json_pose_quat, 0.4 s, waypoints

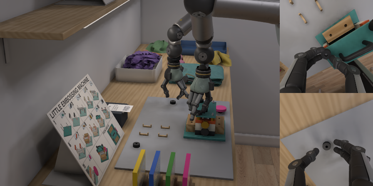R 560 -279 52, 0 0 -100, -96 28 0, 39, tips 0 -29 145, 23 28 146, 0 28 147, -23 100 131. L 403 75 131, 1 1 -100, -60 -80 -1, 17, tips 0 16 144, 23 -13 145, 0 -18 146, -23 -78 145. Base. Camera 338 1568 765, 19 -92 -35, -98 -21 -1
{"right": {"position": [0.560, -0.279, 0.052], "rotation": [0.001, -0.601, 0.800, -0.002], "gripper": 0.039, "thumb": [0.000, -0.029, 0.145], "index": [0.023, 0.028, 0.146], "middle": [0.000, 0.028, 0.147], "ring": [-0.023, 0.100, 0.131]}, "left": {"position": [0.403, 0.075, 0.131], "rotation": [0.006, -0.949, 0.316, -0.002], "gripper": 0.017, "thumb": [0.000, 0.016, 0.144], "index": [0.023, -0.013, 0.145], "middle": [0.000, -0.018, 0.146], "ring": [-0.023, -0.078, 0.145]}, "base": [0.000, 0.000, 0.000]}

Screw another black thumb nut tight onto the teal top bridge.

{"right": {"rotation": [0.001, -0.601, 0.800, -0.001], "middle": [0.000, 0.027, 0.147], "ring": [-0.023, 0.103, 0.129]}, "left": {"position": [0.404, 0.074, 0.132], "rotation": [0.004, -0.916, 0.402, -0.001], "gripper": 0.002, "thumb": [0.000, -0.008, 0.131], "index": [0.023, 0.006, 0.137], "middle": [0.000, 0.004, 0.137]}, "base": [0.001, 0.001, 0.000]}
